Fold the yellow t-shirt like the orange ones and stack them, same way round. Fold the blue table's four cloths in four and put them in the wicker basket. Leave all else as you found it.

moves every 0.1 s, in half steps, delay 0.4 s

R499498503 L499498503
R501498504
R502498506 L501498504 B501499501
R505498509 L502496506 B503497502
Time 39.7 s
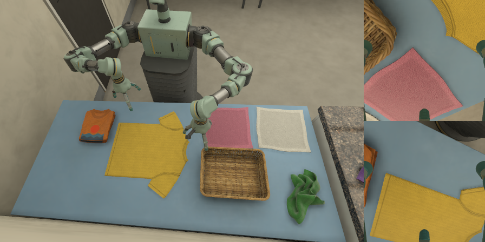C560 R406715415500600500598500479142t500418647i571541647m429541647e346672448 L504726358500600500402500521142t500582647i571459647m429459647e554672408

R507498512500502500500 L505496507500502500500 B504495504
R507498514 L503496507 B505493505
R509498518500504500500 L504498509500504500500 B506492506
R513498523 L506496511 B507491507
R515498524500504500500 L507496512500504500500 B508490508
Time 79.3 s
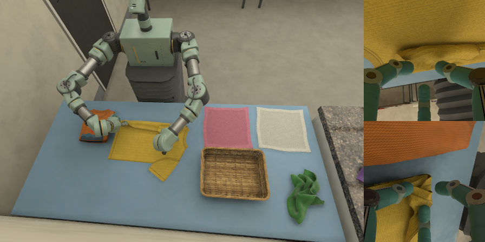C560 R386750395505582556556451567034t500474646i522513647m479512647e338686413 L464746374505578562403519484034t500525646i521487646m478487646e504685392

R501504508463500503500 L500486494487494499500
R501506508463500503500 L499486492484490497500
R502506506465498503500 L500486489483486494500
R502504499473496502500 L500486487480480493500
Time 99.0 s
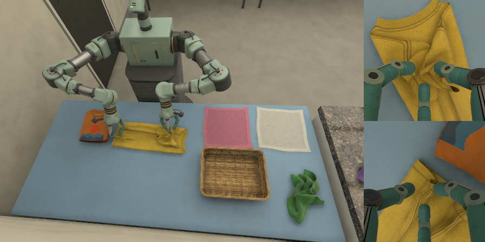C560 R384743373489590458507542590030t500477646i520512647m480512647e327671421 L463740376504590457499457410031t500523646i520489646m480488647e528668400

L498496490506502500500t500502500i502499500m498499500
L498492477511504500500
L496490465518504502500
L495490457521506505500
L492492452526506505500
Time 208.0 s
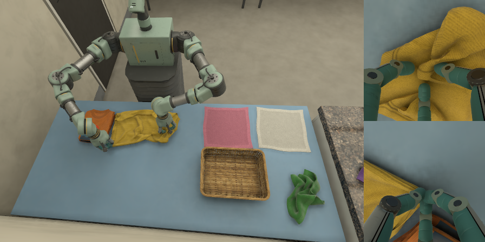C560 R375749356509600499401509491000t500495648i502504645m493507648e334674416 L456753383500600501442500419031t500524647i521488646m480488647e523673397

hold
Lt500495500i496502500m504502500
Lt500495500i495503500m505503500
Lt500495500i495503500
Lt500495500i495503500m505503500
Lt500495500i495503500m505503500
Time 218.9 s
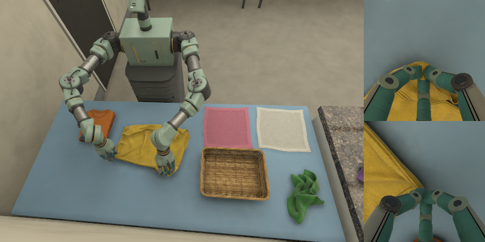C560 R383746341499600492400498491000t500495648i502504645m493507648e350673408 L460740315497593462443468424001t500508647i507495648m493495648e505674392

R500480530501468502500 L508452574512500498500
R502484533501466502500 L509458580512500498500
R502488533501466504500 L510468584515500499500
R503492535501466504500 L509480586515500499500
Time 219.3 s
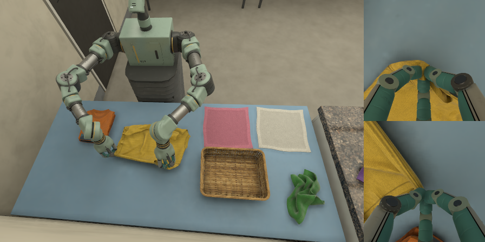C560 R382743343499600491403497476000t500495648i502504645m493507648e348670409 L461731322497595468443472423001t500508647i507495648m493495648e509667394

R503496535501468504500 L511494586515500499500
R503500535501468502500 L508508585515500499500
R502504533501468502500 L509516580513500500500
R501508532501468502500 L507524576513500500500
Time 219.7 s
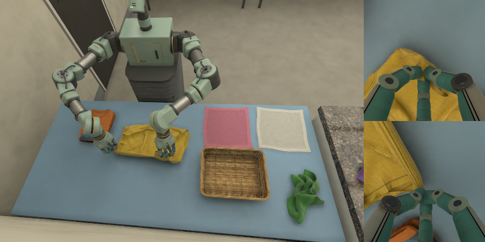C560 R383740348499600491409496459000t500495648i502504645m493507648e344667411 L462724334498597474443478421001t500508647i507495648m493495648e515660397

R502510527501470502500 L507528570510500498500
R501510525501474502500 L506532562510500498500
R500510523501476502500 L505534554510500498500
R501510521501478502500 L503534548511500500500
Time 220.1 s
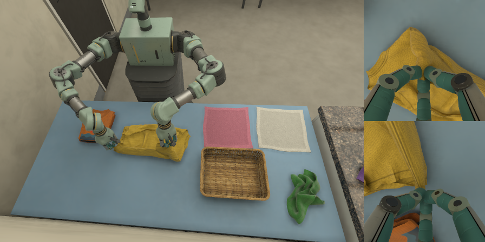C560 R383740353499600491418494443000t500495648i502504645m493507648e341666413 L464725347499598481443484420001t500508647i507495648m493495648e522658399

R503510518500480500500 L502532540509500501500
R503508514500484500500 L502528533508500499500
R502506510 L501518521
hold
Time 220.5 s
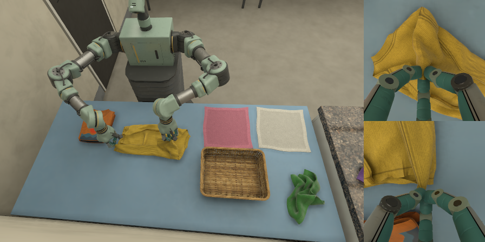C560 R383742357499600492428494431000t500495648i502504645m493507648e339666414 L465730357499599487443489419001t500508647i507495648m493495648e525660400

R500500504500498500500 L500502506
hold
hold
hold
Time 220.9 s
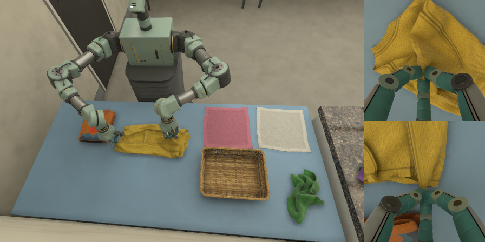C560 R384744359500600492435494425000t500495648i502504645m493507648e338666415 L465735363500600491443493418001t500508647i507495648m493495648e527662400

hold
hold
L500498500
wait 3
R500500506498496501500 L499504509498500501500e500500500
R500502511497492503500 L500510517496500501500
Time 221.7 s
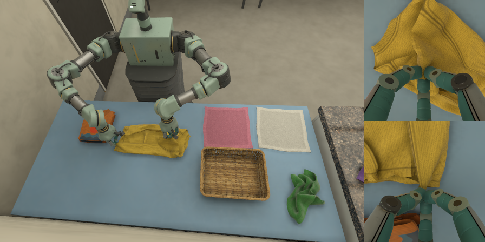C560 R384744359500600492435494424000t500495648i502504645m493507648e337667415 L465735363500600492443493418001t500508647i507495648m493495648e527663400

R500508517497488503500 L501518525494500502500
R500512522495484504500 L503524531492500501500
R500516523494482502500 L502530533492500501500
R501518525494480502500 L502534533492500501500
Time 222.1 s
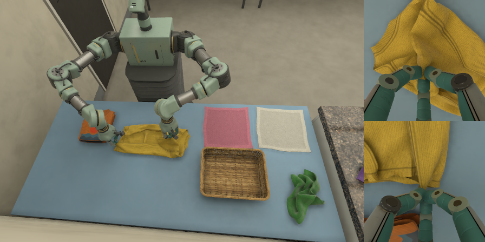C560 R384744360500600492436493424000t500495648i502504645m493507648e337667415 L465736363500600491443493418001t500508647i507495648m493495648e527663400

R502520523494480502500 L500536530492500501500
R501520521497480503500 L502536527
R500518517497482503500 L500534523494502500500
R500516513497486503500 L501528519494502502500
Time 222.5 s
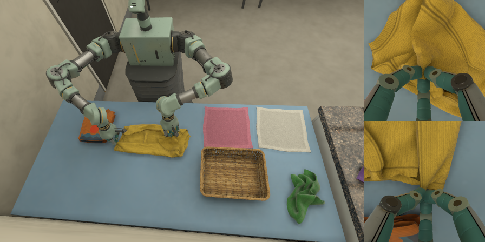C560 R384747362499599489443490419000t500495648i502504645m493507648e336667416 L465740368499599487443489419001t500508647i507495648m493495648e529664401

L500518511
R500504506498496501500 L500508506498500501500
hold
hold
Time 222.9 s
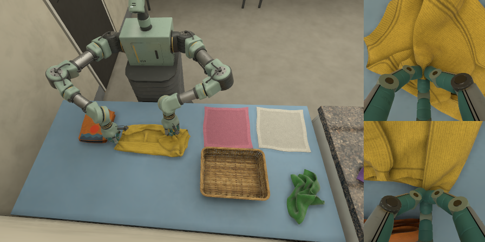C560 R384750365499599487452488413000t500495648i502504645m493507648e334668416 L466746371499599484442486419001t500508647i507495648m493495648e531667401

hold
R501498502502504499500i469479466m537475461 Lt500467475i461523460m539524460
R501498502502510499500t500523483i478485478m528481474 L501498502502500499500t500477483i471518473m529518473
R501498502504518499500t500500494i499497494m506493491 Lt500498495i493505491m507505491
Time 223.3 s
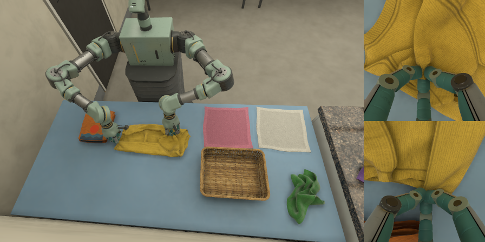C560 R384751366498599486454486412000t500495648i502504645m493507648e334669417 L466748372498598483442485420001t500508647i507495648m493495648e531669401

R501498502504524499500t500483499i516507501m489503498 L501498502504500500500t500513499i510495498m490495498
R501498504504528499500t500482499i517508502m486506499 L501496504506500500500t500516500i513493499m487493499
R501498504503530497500t500484501m486507502 L501496504506500500500t500517501i515492501m485492501
R501496504503532497500t500494500m492504502 L501494504506500500500t500507501i508495501m492496501
R501496504505534496500m498501501 L500494504506500500500t500501501i502499501m498499501
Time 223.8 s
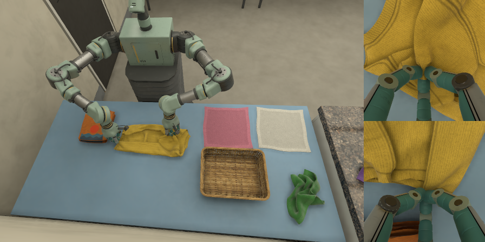C560 R384751366498599487451487414000t500493647i503503644m493506647e334669416 L466748372498599483442485420002t500509646i508495647m492495647e531669401

R500492504506536498500t500502500 L500492506508500499500
R500488506506538498500t500503499i496498498m504498498 L500488506508500499500t500498500
R501482508506538498500t500507498i491495496m509495496 L501484508508500499500
R502478510505540496500t500500501i501501500m500501500 L502480510508500499500
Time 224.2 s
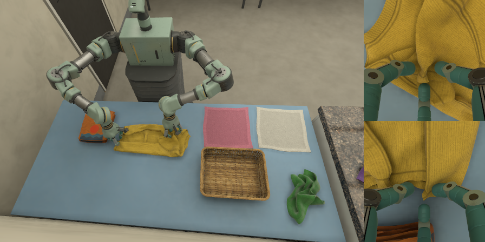C560 R384751366498599489439490421029t500476646i518510646m480511646e335670416 L466748372498599486442488419031t500525646i520489646m480489646e531669401

R504472516505538496500t500498501i504502502 L506476515508500499500
R506470521505538496500m495503502 L507474519508500499500
R509466529505536496500 L510470522508500499500
R511464536506534498500 L511470524
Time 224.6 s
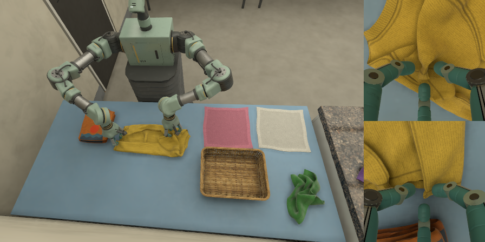C560 R384750367497600493423493437024t500479645i516509645m483510645e335670416 L466747373499600491442492419030t500523647i520488647m480488647e531668401

R512462538506530498500 L514470525506498498500
R513462540506528498500 L513470523506500498500
R511466536506524498500 L512470521506500500500
R511470534504520499500 L510474520
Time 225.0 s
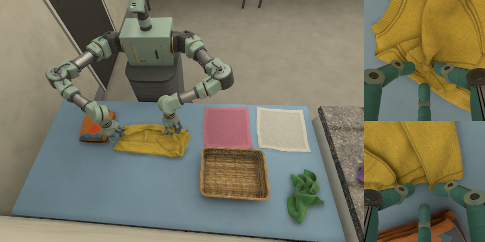C560 R385746369498600496411497454029t500477646i520511646m480511646e334668416 L467743376499600495442496419030t500523647i520488647m480488647e531666401

L507482514
L504490509502500499500
R500494506
hold
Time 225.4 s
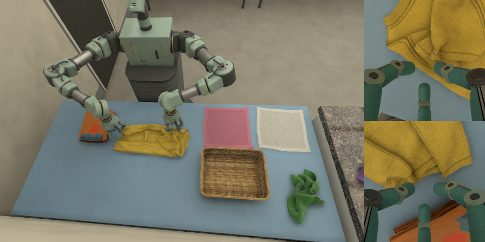C560 R387741375499600499405499469030t500477646i520511647m480512646e333665418 L469739379500600498442499418030t500523647i520488647m480488647e533663403

hold
hold
R499498496500504500500t500498500i502501500m498501500 L492498501500506500500t500501500i501500500m499500500
R498498488499506498500 L482498503500512500500
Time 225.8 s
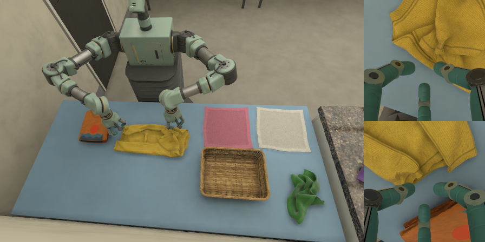C560 R388738378499600500403499474030t500477646i520511647m480512646e332664418 L470737381500600500442500418030t500523647i520488647m480488647e534662404

R496498478499508498500i502501500 L468500501500520500500
R493498471499510498500i501501500 L462502501498526501500
R491500465500512500500 L456506502498532501500
R490500461500514500500 L456508502498534501500
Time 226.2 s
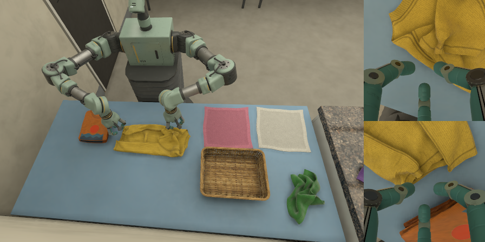C560 R388738378500600500403500475032t500476646i521512647m479512646e332664418 L469737381500600500441500419031t500523647i520489647m480488647e534662404

R489500459500514500500 L454512502500538500500
R488502457500514500500 L456516502500538500500
R488502457500514500500 L458524503500540500500
R488504457500516500500 L460530502500538500500
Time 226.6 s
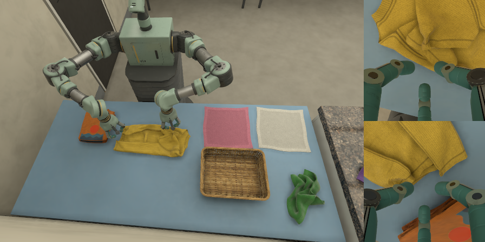C560 R387738373500600500402500480034t500475646i522513647m478513646e333665418 L463738381500600500430500428032t500524647i521488647m479488647e530662401

R488506456498516501500 L468536501500534500500
R488508456498514501500 L477540502500526500500
R487510460498514501500 L488540502500516500500
R490512467500512500500 L494538502
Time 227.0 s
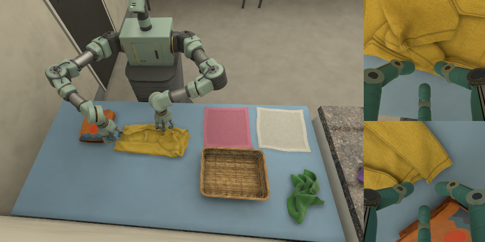C560 R385739366500600501401501488034t500475646i522513647m478513646e336666416 L456741381500600500417500445032t500524647i521488647m479488647e523663398

R492514479500510500500 L499534503
R495512487500508500500 L499528503
R498508494 L501518502
L501508502
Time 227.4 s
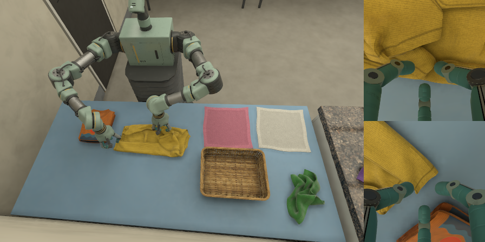C560 R383741359500600500400500496034t500475646i522513647m478513646e339667413 L452747381500600500410500457032t500524647i521488647m479488647e518667396

hold
hold
hold
hold
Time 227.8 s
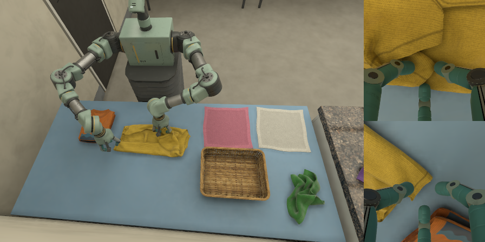C560 R382743356500600501400500500034t500475646i522513647m478513646e341669412 L452752381500600500410500457032t500524647i521488647m479488647e517670395

hold
Lt500495500i495502500m505502500
hold
Lt500495500i495502500m505502500
Lt500495500i495503500m505503500
Lt500495500i495503500m505503500
Lt500495500i495503500m505503500
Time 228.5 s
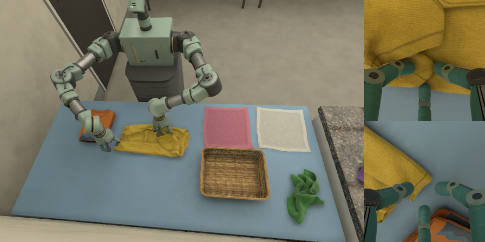C560 R382743356500600500400500500034t500475646i522513647m478513646e341670412 L452752381500600500410500457028t500522647i519489647m481489647e517670395

Lt500495500i495503500m505503500
Lt500495500i495503500m506503500
Lt500495500i495503499m506503499
Lt500495500i494503499m506504499
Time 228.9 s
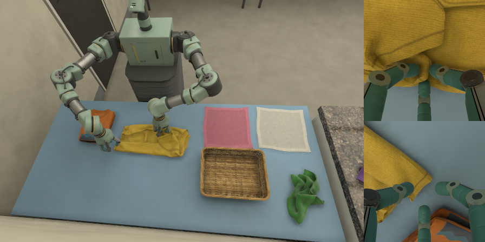C560 R382743356500600500400500500034t500475646i522513647m478513646e341670412 L452752381500600500410500457017t500516647i514492647m486492647e517670395

Lt500494500i494504499m506504499
Lt500494499i494504499m506504499
Lt500497498i497502498m507505498
Lt500487493i484510490m516510490
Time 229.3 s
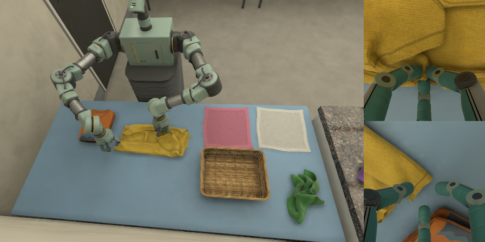C560 R382743356500600500400500500034t500475646i522513647m478513646e341670412 L452752381500600500410500457005t500510647i509494647m491495648e517670395

Lt500475484i470518476m529517475
Lt500465475i460523460m539523459
Lt500465474i460523459m540523458
hold
hold
